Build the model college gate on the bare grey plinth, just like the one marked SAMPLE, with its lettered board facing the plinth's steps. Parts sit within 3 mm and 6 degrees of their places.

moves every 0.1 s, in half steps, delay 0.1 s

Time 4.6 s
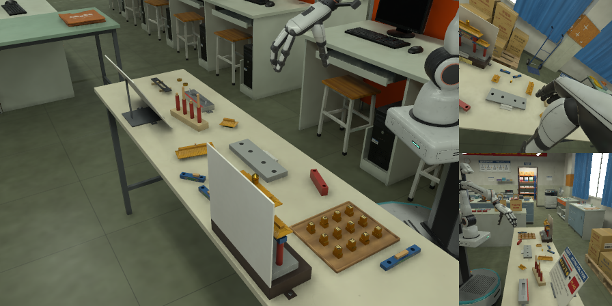C531 R556619583500600500402500482136t521485675i530648677m506649678r482650673l460647646e689536583

hold
Ri499500500m500498500
Ri497500500m500473498r500485502l500497502
Ri494500500m501437479r501441491l502469509
Ri493500499m502425446r502417458l509424494
Rm503449440r503434425l510416453
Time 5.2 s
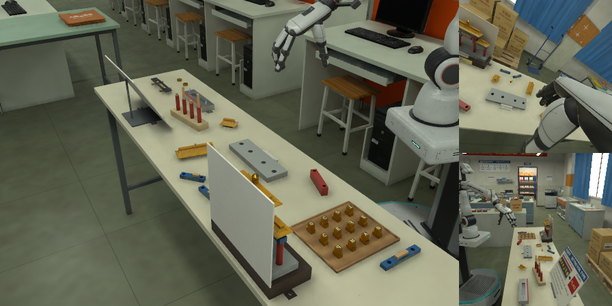C531 R556619583500600500402500482125t521485675i526649677m506613672r482622674l461636651e689536583

Rm502480460r502472437l506450436
R500500500m501496486r501496470l501489454
Rm500499492l500502481
Rm500500494r500500497
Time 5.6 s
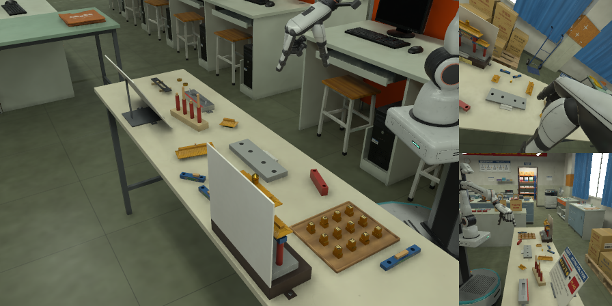C531 R556619582500600500402500482097t521484675i522643678m509562611r485557596l469554590e689536583

Rl501500497 B502498500
Rl501501498 B506491500
B512482500
B519474500
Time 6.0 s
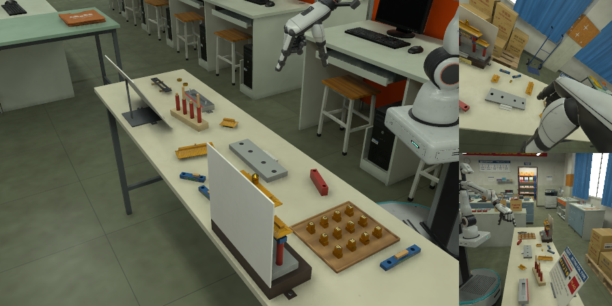C531 R554619584500600500402500482097t521484675i522643678m509562606r485557594l470555585e685536587

B524467500
B529460500
B533454500
B535450500
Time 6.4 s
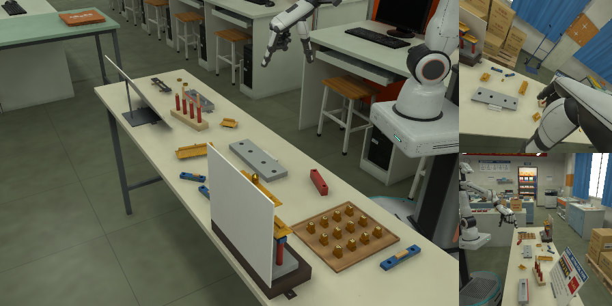C531 R542619596500600500402500482097t521484675i522643678m509562606r485557594l470556585e675536597

B537448500
B538447500
B538446500
B537448500
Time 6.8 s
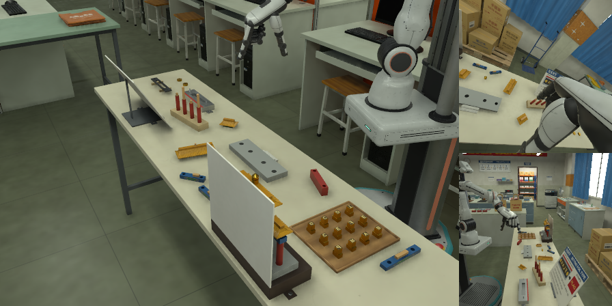C531 R522619615500600500402500482097t521484675i522643678m509562606r485557594l470556585e655536616

B535451500
R503498499 B532456500
B528461500
B523469500
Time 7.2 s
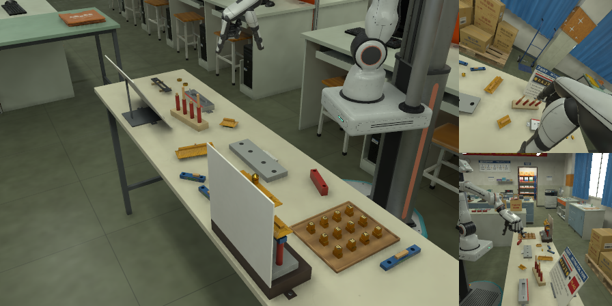C531 R503619634500600499402500482097t521484675i522643678m509562606r485557594l470556585e635536635

B517476500
B511485500
B505492500
hold
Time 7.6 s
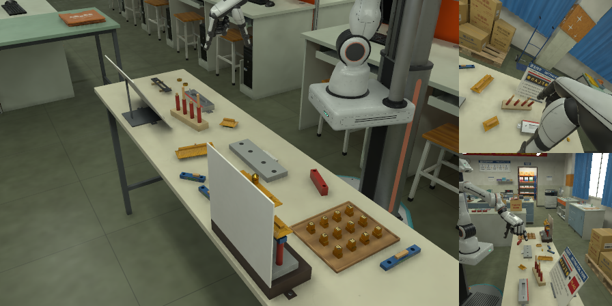C531 R493619644501600499402500482097t521484675i522643678m509562606r485557594l470556585e626536644

hold
hold
hold
R484494499500496500500t500501500i499500500
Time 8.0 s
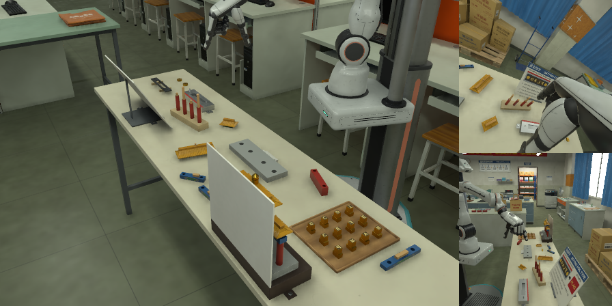C531 R493619644500600500402500482097t521484675i522643678m509562606r485557594l470556585e625536645

R463492496499492502500t500507501i500495500
R446508499499486502500t500512501i500490500
R435530506499482502500t500515501i500489500
R425546509499480502500t500513500i500489499
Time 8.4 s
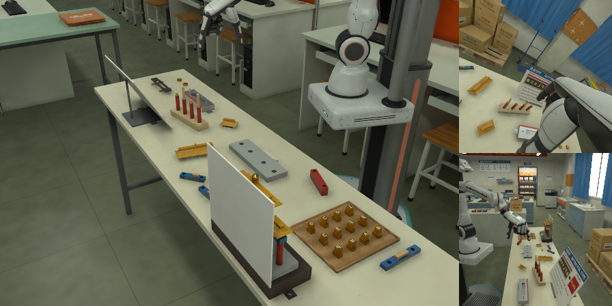C531 R486619643500600500403500476085t522492676i521636678m509562606r485557594l470556585e618536646

R421554510499478504500t500512500i500489500
R423558510499476504500t500513500i500489500
R423562510498478506500t500512500i500487500
R425562511496480505500t500511500i500488500
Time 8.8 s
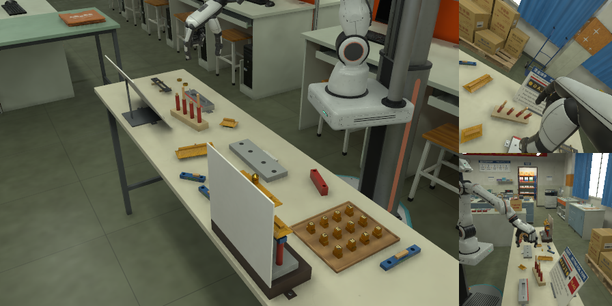C531 R469630645500600500409500459061t522509677i521621678m509562606r485557594l470556585e595537649

R427564510496480505500t500510500i500488500
R430564509498480506500t500510500i500488500
R434566508498480506500t500509500i500488500
R444562509499484504500t500510500i500495500
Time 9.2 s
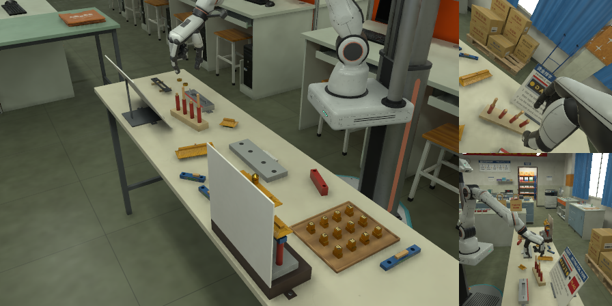C531 R452644647499600498416498445038t522523677i522605678m509562606r485557594l470556585e573545654

R455556508499488504500t500510500i500495500
R469548505498492506500t500506499i500491498m500500498r500501499l500500499
R482542503499496504500t499500500i500498500m500501500r500501500l500499500
R491532501t500501500i500499500m500500501
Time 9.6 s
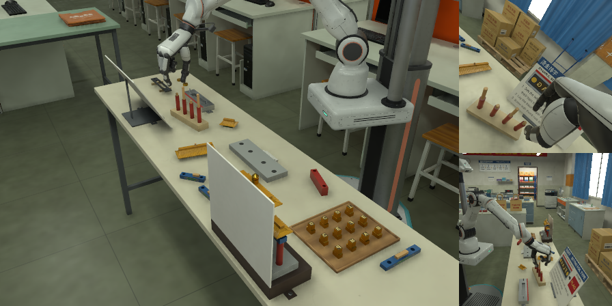C531 R441658648498600497423496436021t522535676i522594677m509562604r486557593l469556584e558556657

R497522501t501513497i501489497m500500498r500500498l501500498
R502510501499500502500t500501500i499501500m500500501r500500501l501500500
Rt500498501m500500501r500500501
hold
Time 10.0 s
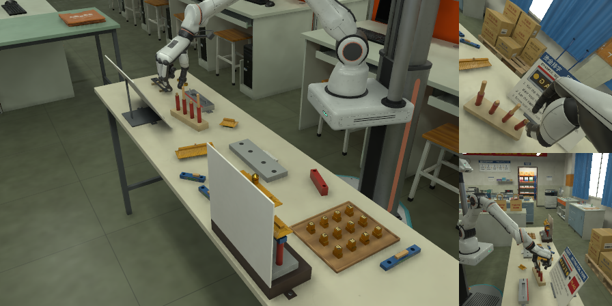C531 R440662648497600496423495436016t522540676i522593677m509562605r486557593l470555584e557557658

hold
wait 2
R503498499
R504496499
hold
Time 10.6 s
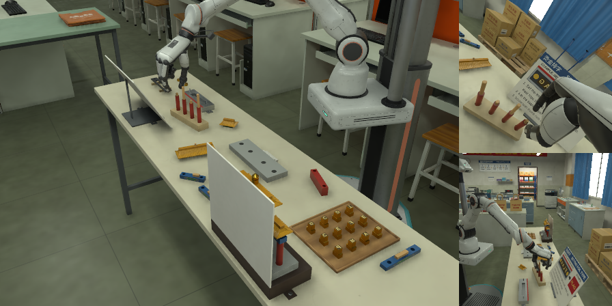C531 R440662648497600496423495436021t522536677i521596678m509562606r486557594l470555585e557557658

hold
hold
R504516499
R507536498
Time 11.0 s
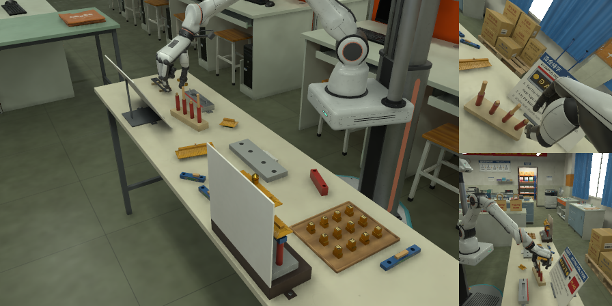C531 R440662648497600496423495436021t522536677i521596678m509562606r486557594l470555585e557556658

R505546497
R502542501
R502534501
R502522501
